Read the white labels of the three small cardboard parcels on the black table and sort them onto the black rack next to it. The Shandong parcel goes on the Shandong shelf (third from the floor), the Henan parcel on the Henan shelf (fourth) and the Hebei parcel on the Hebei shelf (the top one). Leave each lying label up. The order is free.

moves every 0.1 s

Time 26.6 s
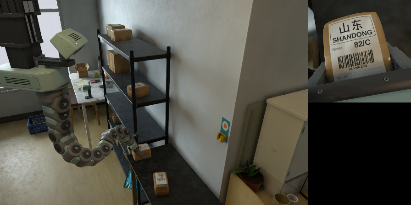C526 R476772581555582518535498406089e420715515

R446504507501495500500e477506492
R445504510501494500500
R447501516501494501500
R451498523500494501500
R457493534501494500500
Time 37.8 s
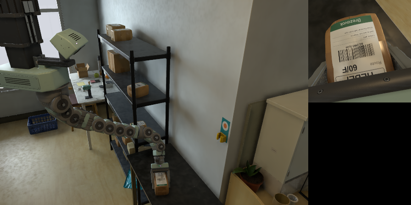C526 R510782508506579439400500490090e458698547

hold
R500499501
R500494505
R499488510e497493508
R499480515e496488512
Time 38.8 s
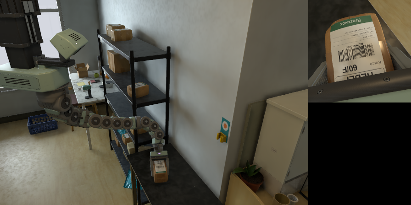C526 R509764520506579439400500490089e453687556

R504472518
R505475515499498500500e501487512
R507478512499498500500e502482515
R507482512500498499500e502479517
R504489508e501486511
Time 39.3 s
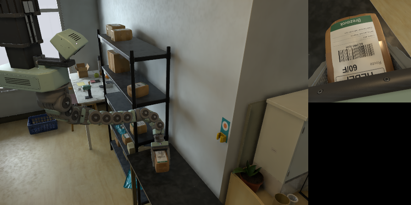C526 R512752528509579439401501487089e453679563

Re500494504
hold
hold
hold
R500497500
R500492500e500492501
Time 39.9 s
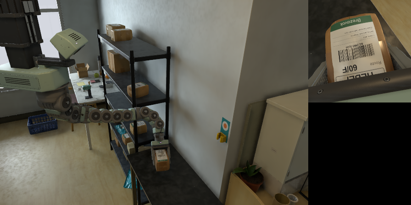C526 R512751528509579439401501486089e453677564

R500486500e500485501
R501480501e501481500
R501476500e500478500
R500476500e500478500
R500476501e500478501
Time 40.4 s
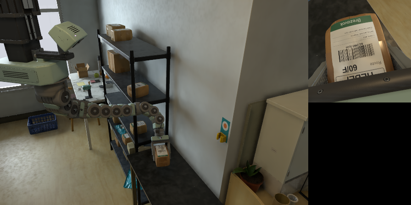C526 R512741528509579439401501486089e453668564

R500478499e500480500
R500480499e500481500
R500482500e500482500
R500481500e500482500
R500483500e501482500
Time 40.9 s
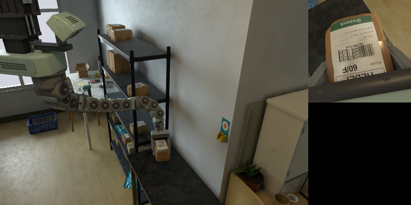C526 R512730528509579439401501486089e453657564

R500479500e500479500
R501478500e500479500
R500481501e500481500
R500480500e500480500
R500479500e500479500
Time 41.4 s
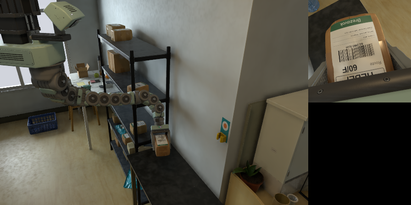C526 R512720528509578439401501486089e453647564

R500477500e500478500
R500479500e500479500
R501479500e501479501
R500480500e501481501
R500481500e500482500
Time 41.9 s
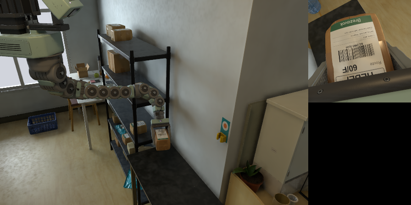C526 R512709528509579439401501486089e453636564

R500482500e500483500
R500483500e500483500
R500485500e501484500
R500490500e501487500
Re501493500
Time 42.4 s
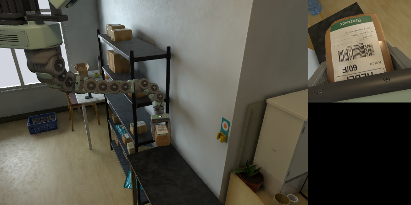C526 R512701528509578439401501487089e453628564

R500499501
hold
hold
hold
R505489506499497500500
R510478511499495501500
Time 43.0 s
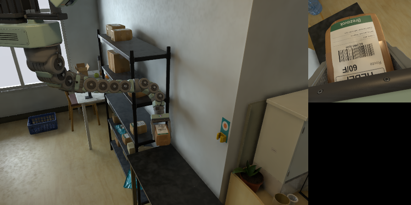C526 R512700529510578439401501485089e453627564

R514469516499493501500
R517464518499491501500
R519459520499489501500
R520454521499488502500e503474513
R519452523500487502500e502469515
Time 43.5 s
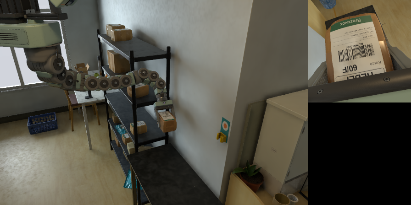C526 R521680539519578440405498468089e454618569

R519451525500487501500e500468515
R517451524500487501500
R516450524501486501500
R514449524501486501500
R512450523501486500500e495468510
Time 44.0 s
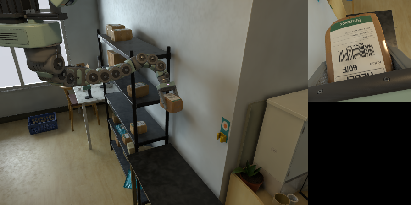C526 R529654552531579448417497445089e454602575

R511450524501486499500e490458513
R508452524502486499500e488457512
R503453526501486498500e485469511
R502453527500485497500e484477511
R499452531499485496500
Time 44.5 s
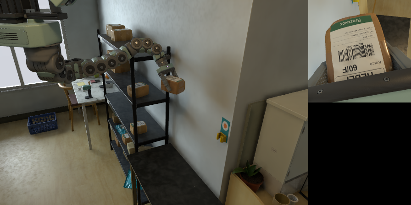C526 R533629565546579460434501425089e447584581

R498451531499486496500
R495452533499487496500
R492455533498487496500
R489456535498487495500
R488457536498488494500
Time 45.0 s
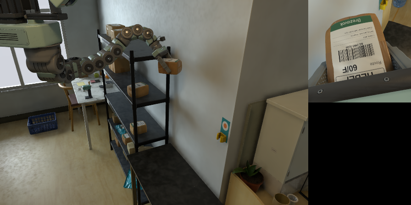C526 R529604582561574472455503411089e439576588

R487457536498488494500
R485460538499487494500
R483463539499487494500
R482464542499487494500
R482468545499487495500
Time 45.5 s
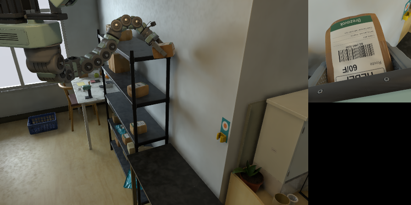C526 R520583603574566487478505403089e429570595

R481472548499486495500
R479479549499486495500
R477484551499485496500
R475490552499485497500
R474495552499485498500
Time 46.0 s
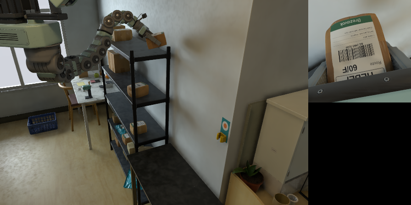C526 R509573629579561505504503400089e418567603

R472500552499484499500
R471503550499484501500
R468506549498484502500
R466508548498484504500
R463510546498484505500
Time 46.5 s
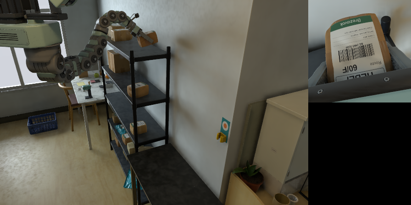C526 R492576655574563525532501405089e410567608

R463510542497485506500
R463510538496485507500
R466509533496486507500
R469509527496488508500
R472508522496490508500e483465501
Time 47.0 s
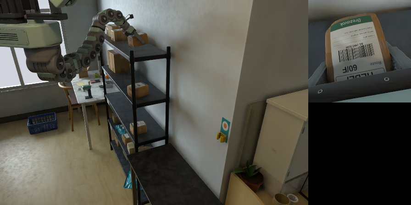C526 R473581674558573537555500416089e406562611

R478510517496492507500e487473501
R480514513496494506500
R490517506497496503500
R496514503
R501513499
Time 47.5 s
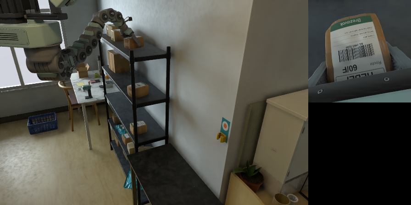C526 R466588680548579538563500422089e403557612

R501510499500501500500
R501506499
hold
hold
R500501500500500500521
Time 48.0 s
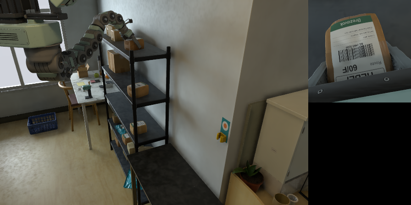C526 R466591679548579538562500422089e404560612

hold
hold
hold
hold
hold
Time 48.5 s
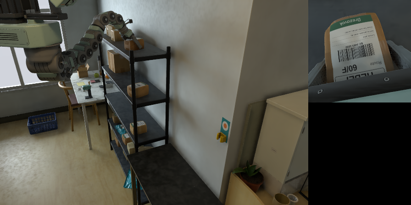C526 R466591679548579538562500422109e404560613

hold
R495498496
R489496492
R482494487e485506498
R477491483
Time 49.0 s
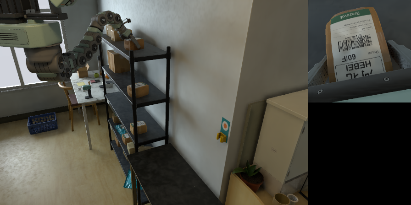C526 R462589676548579539562500422110e401563612

R472491479
R472490477
R472489479
R475492480e459483489
R479493483e466487490
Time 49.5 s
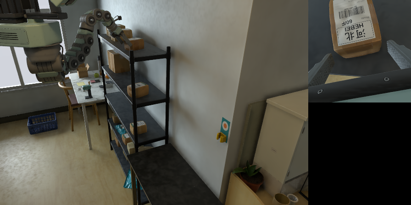C526 R448583665548578539562500422110e387563607

R481495485e477494494
R489496490e487498498
Re493497499
hold
R500501500
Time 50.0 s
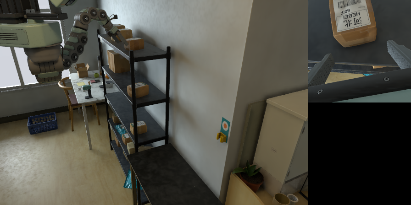C526 R443582661548579538562500422110e381562605

hold
hold
B498498500
B490491500
B478481500
B467472500
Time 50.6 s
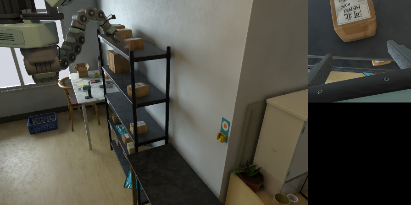C526 R438582659548579538562500422110e376562602

B461468500
B461468500
B466472500
B477480500
B490491500
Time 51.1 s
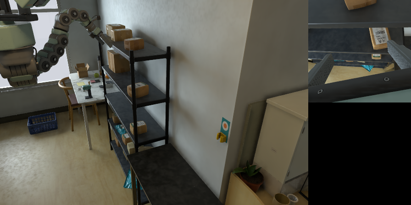C526 R415582649548579538562500422110e354562593

hold
hold
hold
hold
hold
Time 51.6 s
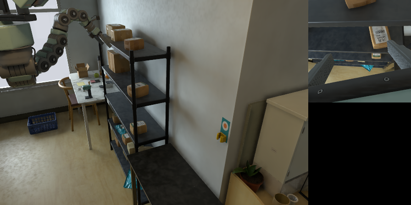C526 R415582649548579538562500422110e354562592

hold
hold
hold
hold
hold
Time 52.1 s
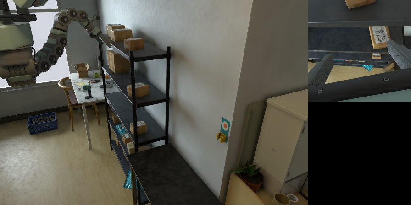C526 R415582649548579538562500422110e353562592

hold
hold
hold
hold
hold
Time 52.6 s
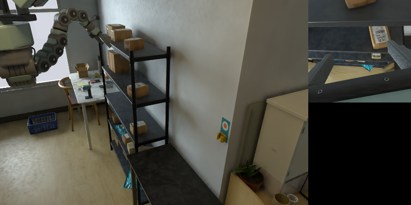C526 R415582649548579538562500422110e353562592

done
